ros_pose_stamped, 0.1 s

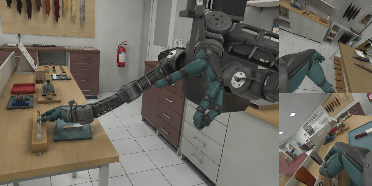R 740 -263 59, 95 1 -31, 2 -100 2, 13, tips 19 27 124, 17 64 125, 7 45 63, -10 44 55. L 454 456 380, 81 1 -59, 25 -91 33, 96, tips 15 12 123, 21 -106 124, 4 -106 125, -13 -107 122. Base. Camera 692 826 512, -36 -89 -28, -93 36 8
right_pose: {position: {x: 0.7398, y: -0.2633, z: 0.0592}, orientation: {x: 0.810, y: 0.013, z: 0.586, w: 0.000}}
right_gripper: {position: 0.0127}
right_thumb: {thumb_x: 0.0186, thumb_y: 0.0265, thumb_z: 0.1240}
right_index: {index_x: 0.0168, index_y: 0.0637, index_z: 0.1253}
right_middle: {middle_x: 0.0067, middle_y: 0.0448, middle_z: 0.0630}
right_ring: {ring_x: -0.0102, ring_y: 0.0435, ring_z: 0.0555}
left_pose: {position: {x: 0.4535, y: 0.4559, z: 0.3803}, orientation: {x: 0.870, y: 0.191, z: 0.446, w: 0.092}}
left_gripper: {position: 0.0960}
left_thumb: {thumb_x: 0.0150, thumb_y: 0.0120, thumb_z: 0.1231}
left_index: {index_x: 0.0211, index_y: -0.1056, index_z: 0.1242}
left_middle: {middle_x: 0.0039, middle_y: -0.1062, middle_z: 0.1253}
left_ring: {ring_x: -0.0126, ring_y: -0.1069, ring_z: 0.1215}
base: {forward: 0.0000, left: 0.0000, turn_left: 0.000}

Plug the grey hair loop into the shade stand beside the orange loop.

right_pose: {position: {x: 0.7407, y: -0.2631, z: 0.0621}, orientation: {x: 0.813, y: 0.013, z: 0.582, w: -0.001}}
right_gripper: {position: 0.0000}
right_thumb: {thumb_x: 0.0161, thumb_y: 0.0434, thumb_z: 0.1191}
right_index: {index_x: 0.0184, index_y: 0.0469, index_z: 0.1194}
right_ring: {ring_x: -0.0102, ring_y: 0.0432, ring_z: 0.0558}
left_pose: {position: {x: 0.4528, y: 0.4562, z: 0.3801}, orientation: {x: 0.870, y: 0.191, z: 0.445, w: 0.091}}
base: {forward: 0.0000, left: 0.0001, turn_left: 0.000}
